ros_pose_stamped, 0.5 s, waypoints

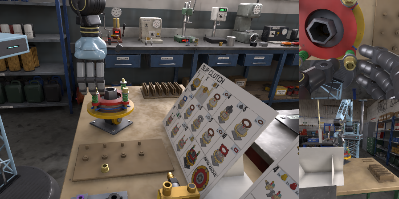R 610 55 1031, -1 1 -100, 39 -92 -1, 32, tips 0 -28 176, 30 25 178, 0 27 178, -30 25 178. Base. Camera 991 -570 1308, -24 88 -41, 96 28 4
pose: {position: {x: 0.6096, y: 0.0552, z: 1.0313}, orientation: {x: -0.980, y: -0.199, z: 0.002, w: 0.003}}
gripper: {position: 0.0318}
thumb: {thumb_x: 0.0000, thumb_y: -0.0283, thumb_z: 0.1756}
index: {index_x: 0.0303, index_y: 0.0250, index_z: 0.1781}
middle: {middle_x: 0.0000, middle_y: 0.0268, middle_z: 0.1780}
ring: {ring_x: -0.0303, ring_y: 0.0250, ring_z: 0.1781}
base: {forward: 0.0000, left: 0.0000, turn_left: 0.000}

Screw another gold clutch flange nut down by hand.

pose: {position: {x: 0.6104, y: 0.0534, z: 1.0319}, orientation: {x: -0.751, y: -0.660, z: -0.001, w: 0.004}}
gripper: {position: 0.0304}
thumb: {thumb_x: 0.0000, thumb_y: -0.0285, thumb_z: 0.1755}
index: {index_x: 0.0303, index_y: 0.0251, index_z: 0.1779}
middle: {middle_x: 0.0000, middle_y: 0.0260, middle_z: 0.1779}
ring: {ring_x: -0.0303, ring_y: 0.0254, ring_z: 0.1783}
